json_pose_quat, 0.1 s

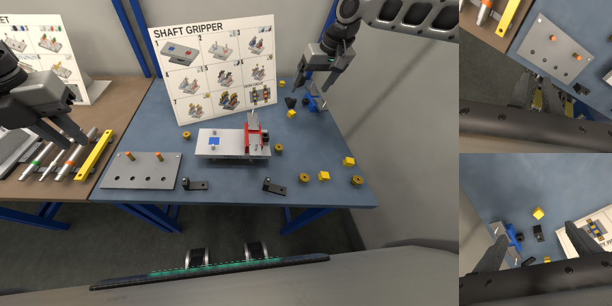R 546 -307 142, 17 0 -99, 8 100 1, 92. L 346 285 187, 1 0 -100, 24 -97 0, 22. Base. Head -6 54. Camera 112 -7 427, 58 -6 -81, -10 -100 0
{"right": {"position": [0.546, -0.307, 0.142], "rotation": [0.083, 0.038, 0.996, 0.002], "gripper": 0.092}, "left": {"position": [0.346, 0.285, 0.187], "rotation": [0.000, -0.993, -0.121, -0.003], "gripper": 0.022}, "base": [0.000, 0.000, 0.000], "head": [-0.100, 0.949]}

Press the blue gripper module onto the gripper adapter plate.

{"right": {"position": [0.578, -0.350, 0.133], "rotation": [0.104, 0.029, 0.994, -0.003]}, "head": [-0.100, 0.946]}
